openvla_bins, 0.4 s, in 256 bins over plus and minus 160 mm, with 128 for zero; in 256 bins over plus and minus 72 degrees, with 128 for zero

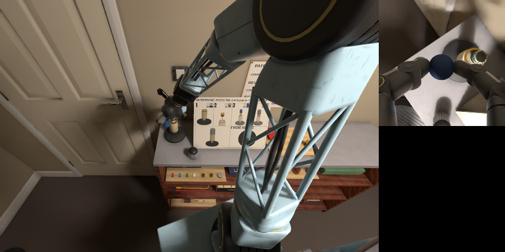R -118 -39 828, -40 35 85, 61 -59 53, 29, tips 0 -28 175, 30 103 173, 0 24 177, -30 95 176. Camera 1623, 0 -70 -72

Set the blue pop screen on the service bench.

120 154 125 129 135 135 24 128 128 128 128 128 128 128 128 128 128 128 128
